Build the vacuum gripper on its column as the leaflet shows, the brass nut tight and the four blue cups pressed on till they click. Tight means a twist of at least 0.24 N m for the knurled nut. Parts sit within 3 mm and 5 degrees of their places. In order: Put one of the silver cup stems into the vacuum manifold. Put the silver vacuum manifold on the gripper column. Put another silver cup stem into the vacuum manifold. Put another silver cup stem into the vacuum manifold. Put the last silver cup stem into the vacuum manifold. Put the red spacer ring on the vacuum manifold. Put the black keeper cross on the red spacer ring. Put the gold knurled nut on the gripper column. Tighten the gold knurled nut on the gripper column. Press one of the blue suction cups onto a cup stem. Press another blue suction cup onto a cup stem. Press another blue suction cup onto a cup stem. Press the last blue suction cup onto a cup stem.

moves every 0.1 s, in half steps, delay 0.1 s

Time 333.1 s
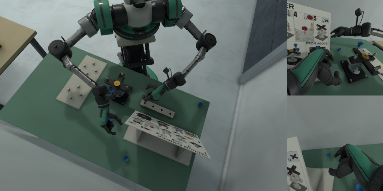C567 R484720290570560461450501413027t515518625i515576625m506543574r490540566l479539560e402690389 L519721345429564529538500592024t516480607i517426607m507456574r491460566l479461559e614695421

R444500503500510500500 L461498490500508500500 B498499524
R446500504500508500500 L461500490500508500500 B498499524
R448500503500508500500 L464500489500508500500 B497500523
R453498504500508500500 L466500490500508500500 B497500522
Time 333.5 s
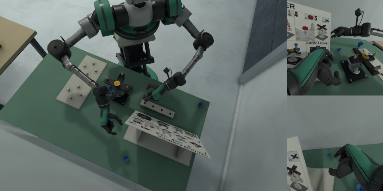C567 R484720289570560461451501413027t515518625i515576625m506543574r490540566l479539560e401688388 L519721344429564529538500593024t516480607i517426607m507456574r491460566l479461559e610696423

R453496504500508500500 L468498494498508499500 B497500521
R455500505500508500500 L469498493498508499500 B498499520
R456502503500508500500 L470500491500506500500 B498499519
R460500501500508500500 L472500492500506500500 B498500518
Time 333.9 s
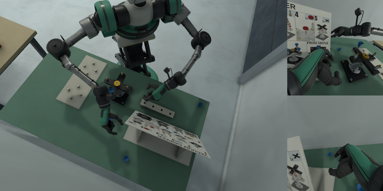C567 R485720290570560461451501413027t515518625i515576625m506543574r490540566l479539560e401686388 L520720344429565529538500593024t516480607i517426607m507456574r491460566l479461559e607697425

R464500501500506500500 L474500493500506500500 B498500517
R469498504500506500500 L478498493499506502500e483496482 B498500515
R470498503 L480498494499506502500 B498500514
R471500501500504500500 L480500494500504500500 B498500512
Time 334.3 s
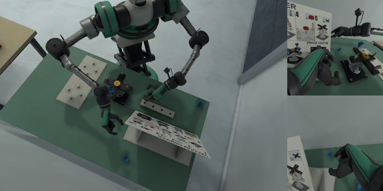C567 R485720290570560461451501413027t515518625i515576625m506543574r490540566l479539560e401684387 L520721344429564529538501593024t516480607i517426607m507456574r491460566l479461559e605697427

R476498501500504500500 L484498495500504500500 B499499511
R480500502500504500500 L486500496 B499500509
R486500500 L489500498500502500500 B499500507
R490500501500502500500 L494500499 B499500505
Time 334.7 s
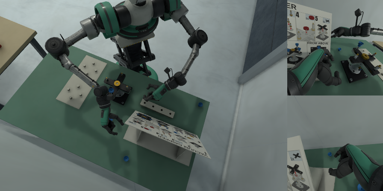C567 R486720289570560462451501413027t515518625i515576625m506543574r490540566l479539560e402683387 L520721344429564528537500593024t516480607i517426607m507456574r491460566l479461559e603697428

R492498502 L496498500 B500500504
hold
R498500499 L497500501500502500500
hold
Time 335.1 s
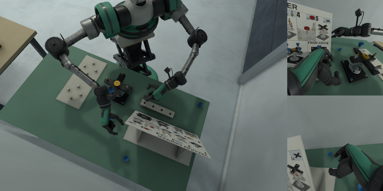C567 R486720290570560462451501413027t515518625i515576625m506543574r490540566l479539560e402682387 L520721345428564528537500593024t516480607i517426607m507456574r491460566l479461559e603697428

hold
hold
R491478506
R482462506502498501500
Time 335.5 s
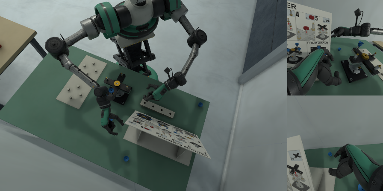C567 R486720289570560462451501413027t515518625i515576625m506543574r490540566l479539560e401682387 L520721345429564529538500593024t516480607i517426607m507456574r491460566l479461559e603697428

R478466486501496503500
R481488460500496504500
R493522436501496503500
R501548423501498503500
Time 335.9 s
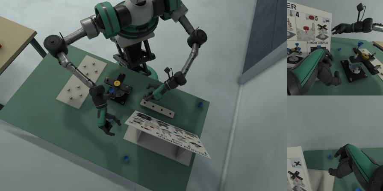C567 R482715285570562463453500412027t515518625i515576625m506543574r490540566l479539560e403683385 L520720345429564529538500593024t516480607i517426607m507456574r491460566l479461559e603697428

R508564420501498503500
R509566421501498503500
R513566423
R517564428501500503500
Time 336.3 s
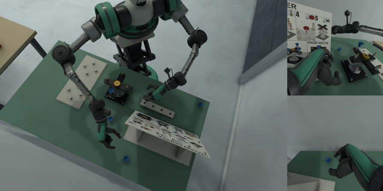C567 R483728268570563466455501410027t515518625i515576625m506543574r490540566l479539560e414691376 L520721344429564529537500593024t516480607i517426607m507456574r491460566l479461559e603697428

R521558440501498503500
R522548453e561518467
R525538468499500502500
R525526483499500502500
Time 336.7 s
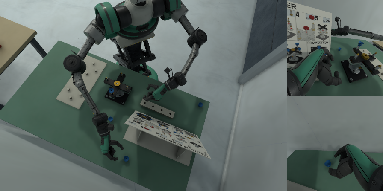C567 R487739257570564467457501410027t515518625i515576625m506543574r490540566l479539560e427696369 L520721344429564529538500593024t516480607i517426607m507456574r491460566l479461559e603697428

R516516493
hold
hold
hold
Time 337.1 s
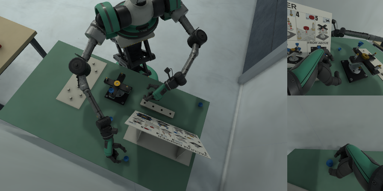C567 R490742255569564467457500410027t515518625i515576625m506543574r490540566l479539560e429697368 L520721345429564529538500593024t516480607i517426607m507456574r491460566l479461559e603697428

hold
R511504493
R520508487
R522512488501500503500
R515514491t500503500i500497500
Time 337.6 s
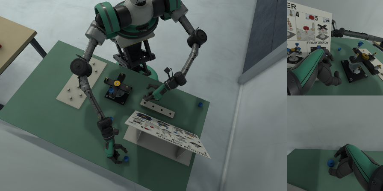C567 R493743253569564467457500410027t515518625i515576625m506543574r490540566l479539560e434698366 L520721345429564529538500593024t516480607i517426607m507456574r491460566l479461559e603697428

R510514495t500505500i500495500
R507512497t500505500
Rt500505500i500495500
Rt500504500i500495500
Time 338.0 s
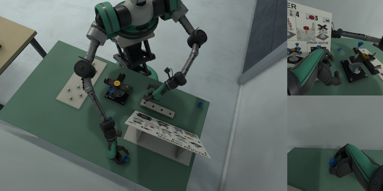C567 R495746252568565467457500410020t515522625i515572625m506543574r490540566l479539560e437699366 L520721345429564529538500593024t516480607i517426607m507456574r491460566l479461559e603697428

Rt500505500i500495500
Rt500505500i500495500
Rt500505500i500495500
R500500500t499505500i500495500
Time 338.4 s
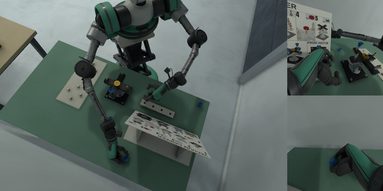C567 R495746252568565467457500410012t516528625i515566626m506543574r490540566l479539560e437699366 L520721345429564529538500593024t516480607i517426607m507456574r491460566l479461559e603697428

Rt499502500i500497500
Rt500505498i500495498m500500499r500500499
Rt501509497i501490497m500500497r500500497l500500498
Rt502513496i502487496
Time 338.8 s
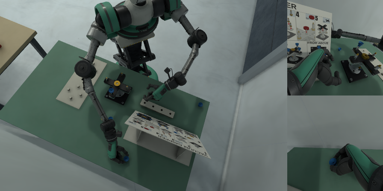C567 R495746252568565467457500410009t515529624i515564625m506543574r490540566l479539560e437699366 L520721345429564529538500593024t516480607i517426607m507456574r491460566l479461559e603697428

R497496501i502489497m500500497r500500497l501500497
R489484503i502489497m500500497r500500497
R477470507t501512497m500500497r500500497l501501497
R459462517m500500497r500500497
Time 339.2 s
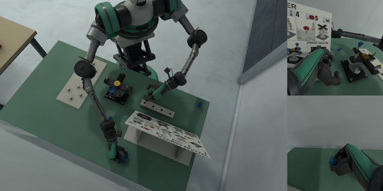C567 R493745252568565467457500410007t516531624i516562625m507544570r490540562l479539556e434698366 L520721344429564529538500593024t516480607i517426607m507456574r491460566l479461559e603697428

R444460526
R428460535m500500497r500501497l500500498
R420460545
R420458556500500500500m500500497r500501497l500500498
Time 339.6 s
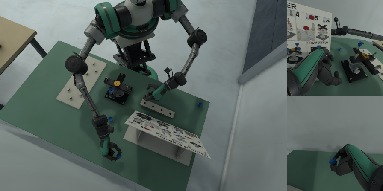C567 R481737258568565467456500410006t515532624i516562625m507544566r490540559l479540553e419693373 L520721345429564529538500593024t516480607i517426607m507456574r491460566l479461559e603697428

R428454566500502500500
R442452574501506498500
R452450581501510498500m500501498r499501499l500501499
R463448585500512500500
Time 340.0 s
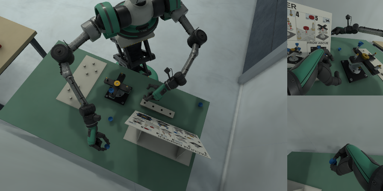C567 R467727272567565464453500412005t515532624i516562625m507544564r490541557l479540552e403683386 L520721345429564529538500593024t516480607i517426607m507456574r491460566l479461559e603697428

R468448589500512500500
R476448591500512500500r500502499l500501499
R478448592500512500500e462452575
R480448592501512498500
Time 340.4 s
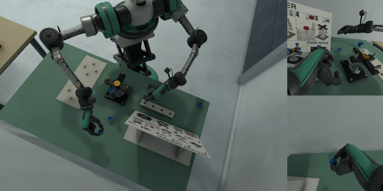C567 R460716290563565457445499417006t515532624i516562625m507545563r490543556l478541551e393672401 L520721345429564529538500593024t516480607i517426607m507456574r491460566l479461559e603697428

R480448592501512498500
R484452586502510501500
R487458574502510501500
R491474544
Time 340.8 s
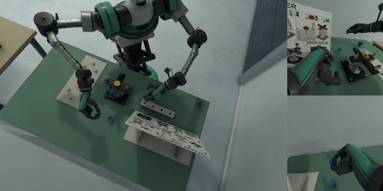C567 R456706307559565452438499422005t515533624i516561625m507545563r490543556l478542550e389664416 L520721345429564529538500593024t516480607i517426607m507456574r491460566l479461559e603697428

R497492517
hold
Rt502506498i500494498
Rt502502499i500497499m500500501r500500501l500500501
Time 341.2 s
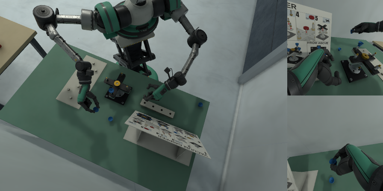C567 R455704311558565451436500423005t515533624i516561625m507545563r490543556l478542550e389663418 L520721345429564529538500593024t516480607i517426607m507456574r491460566l479461559e603697428

Rm500500502r500499502l501499502
R502496501t500503499
Rm500500502
hold
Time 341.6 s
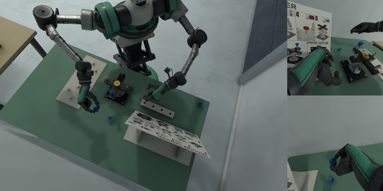C567 R456704311558565452436500423007t517531624i515562625m507545564r490542557l479541552e388663418 L520721345429564529538500593024t516480607i517426607m507456574r491460566l479461559e603697428

hold
hold
R504498498 L503500499 B499500499
R510498495 L507500500500498500500 B499500497
R514500492500498500500 L510498499 B498500495
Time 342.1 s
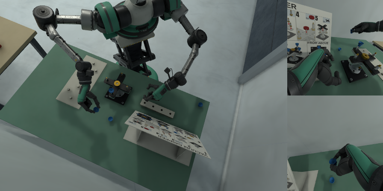C567 R456704311558565451436500423007t516531624i515562625m507545565r490542558l479541552e388664418 L520721345429564529537500593024t516480607i517426607m507456574r491460566l479461559e603697428

R517500492500496500500 L515498498500498500500 B498500493
R521500489500496500500 L518500497500496500500 B497501491
R523498486500496500500 L521500497500496500500 B496501489
R531498484500496500500 L524500496500496500500 B495501488
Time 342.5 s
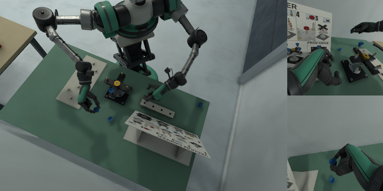C567 R456704311558565452436500423007t516531624i515562625m507545565r490542558l479541552e387666417 L520721345429564529538500593024t516480607i517426607m507456574r491460566l479461559e603697428

R534498483498494499500 L528498496500494500500 B495501487
R536498480498494499500 L529498495500494500500 B494501485
R541500476500494500500 L533500492500492500500 B494501483
R544500475500494500500 L538500493500492500500 B493501482
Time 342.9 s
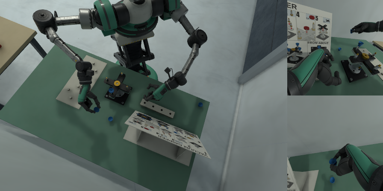C567 R456704311559565451436500423007t516531624i515562625m507545565r490542558l479541552e386669417 L520721345429564528537500593024t516480607i517426607m507456574r491460566l479461559e603697428

R546498475500492500500 L539498494500492500500 B493501481
R549498474500492500500 L542500493500492500500 B492501479
R552498474500492500500 L542498493500492500500 B492501478
R554500470500490500500 L545500493500492500500 B492501478
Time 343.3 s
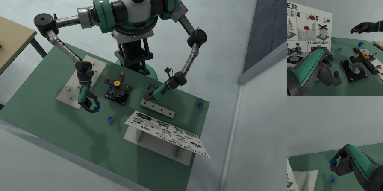C567 R456704311558565452436500423007t516531624i515562625m507545565r490542558l479541552e385675416 L520721345429564528537500593024t516480607i517426607m507456574r491460566l479461559e603697428

R557498469498490499500 L547498492500490500500 B492501477
R561500467498490499500 L549500490500490500500e523492517 B491502476
R561498467500490500500 L549500490500490500500 B491502475
R561498467500490500500 L551498494500490500500 B491501475
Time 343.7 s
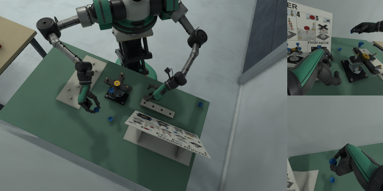C567 R456704311559565452437500423007t516531624i515562625m507545565r490542558l479541552e386681416 L521721344429564528537500593024t516480607i517426607m507456574r491460566l479461559e603696428

R562498468500490500500 L552498492500490500500 B490501475
R561500467500490500500 L550500491500490500500 B490502475
R562498468498490499500 L550500491500490500500 B490502474
R563498467498490499500 L552500492500490500500 B491501474
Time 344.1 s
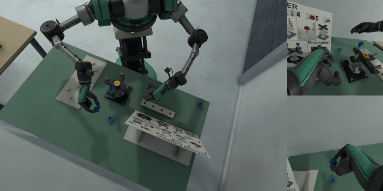C567 R456703311559565452437500423007t516531624i515562625m507545565r490542558l479541552e388687418 L520721345428564528537501593024t516480607i517426607m507456574r491460566l479461559e603696428

R563500467500490500500 L551500490500490500500 B491501475
R559500466500492500500e541512453 L549498490500490500500 B491502475
R561500467500492500500e539506456 L547500492500490500500 B490502475
R559498471499490502500t499504499i501495498r500500501l500500501 L549498493500492500500 B491501476
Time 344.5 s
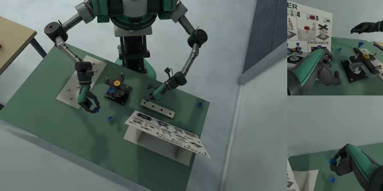C567 R456704311559565452436500423007t516531624i515562625m507545565r490542558l479541552e392689420 L520721345428564528537501593024t516480607i517426607m507456574r491460566l479461559e603696429

R559498471497490501500 L546498494500492500500 B491501477
R554498470498492499500i500496499 L546500491500492500500e521492515 B492501477
R551500471500492500500 L543502492500492500500 B492502478
R550498472500492500500 L543498492500492500500 B492501479
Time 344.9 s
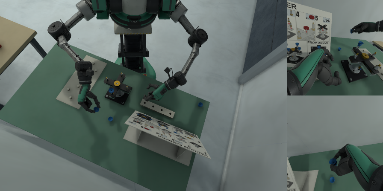C567 R456704311559565452437500423007t515531624i515562625m507545565r490542559l478541553e395691422 L520721345429564529538501593024t516480607i517426607m507456574r491460566l479461559e603695428

R549500474500492500500 L539498494500492500500 B492501481
R544498478500494500500 L535498496500492500500 B493501482
R539500479500494500500 L532500494500492500500 B494501483
R537500478500494500500 L530500493500494500500 B495501484
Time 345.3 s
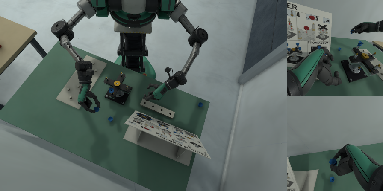C567 R456704312559565452436500423007t515531624i515562625m507545565r490542559l478541553e399692425 L520720345428564528537501593024t516480607i517426607m507456574r491460566l479461559e604695429

R533500481498494499500e524494480 L528500494500494500500 B495501486
R529498483498496499500 L525500494 B495501488
R526496488500496500500 L523500498500496500500 B496500489
R522500490 L517500499 B497500491
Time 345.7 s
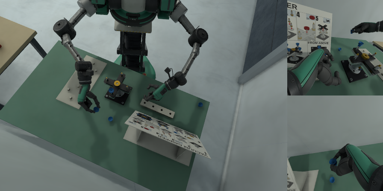C567 R456703312559565452437500423007t515531624i515562625m507545565r490542559l478541553e402691426 L520721345428564528537501593024t516480607i517426607m507456574r491460566l479461559e603695428

R516500489500498500500 L514500497500496500500 B497501493
R513500491 L511500497 B498501495
R509498496 L509498501 B499500496
R506498499 L504498500
